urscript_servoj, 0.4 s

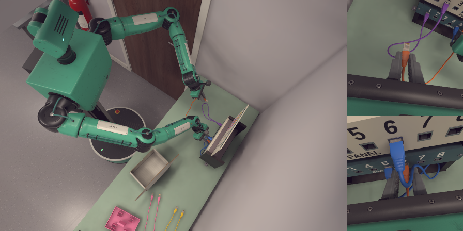R joints 71 -4 -116 43 40 -56 -80, 805 -21 103, 66 -24 -71, -34 -94 0, 23. L joints 81 43 -101 99 49 -55 -115, 699 204 246, 55 -7 -83, -12 -99 0, 12. Torso joints 839. Base. Camera 616 -400 1396, -6 35 -93, 96 27 4
servoj([1.2377, -0.0641, -2.0187, 0.7587, 0.7053, -0.9717, -1.3893]) # right
rq_move(203) # right
servoj([1.4146, 0.7435, -1.7665, 1.7200, 0.8488, -0.9675, -2.0061]) # left
rq_move(226) # left
set_torso([0.839])
set_base([0.000, 0.000, 0.0000])

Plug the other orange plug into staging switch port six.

servoj([1.3171, -0.0021, -2.0431, 1.0107, 0.6900, -1.0977, -1.2679]) # right
servoj([1.4149, 0.7444, -1.7664, 1.7214, 0.8487, -0.9679, -2.0059]) # left
rq_move(255) # left
set_base([0.000, 0.000, -0.0002])
